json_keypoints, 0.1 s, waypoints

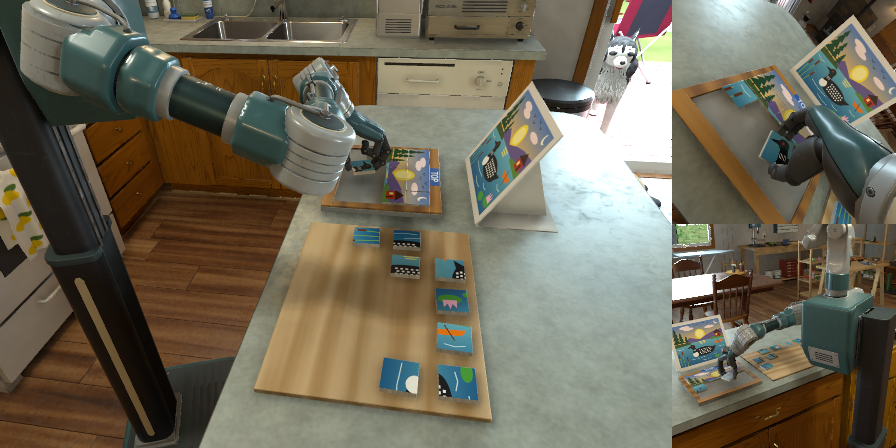R 517 45 985, -2 -1 -100, 100 2 -2, 45, tips 15 13 124, 24 74 125, 6 74 126, -10 42 57, -22 41 52. Base. Camera 286 -835 1472, 15 80 -58, 98 -20 -2
{"arm": {"points": [519.2, 45.7, 1105.4, 484.0, 44.2, 986.1, 549.4, 45.4, 984.7], "thumb": [14.9, 13.2, 124.1], "index": [24.2, 73.8, 125.4], "middle": [6.0, 73.6, 125.5], "ring": [-10.2, 42.2, 56.7], "little": [-21.6, 41.3, 51.6]}, "base": [0.0, 0.0, 0.000]}

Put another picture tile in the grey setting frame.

{"arm": {"points": [541.2, 99.2, 1102.2, 515.7, 105.3, 982.3, 564.7, 90.0, 982.1], "thumb": [15.2, 21.5, 123.9], "index": [23.3, 70.6, 125.1], "middle": [6.2, 69.5, 124.6], "ring": [-9.9, 41.6, 56.9], "little": [-21.1, 40.8, 52.0]}}
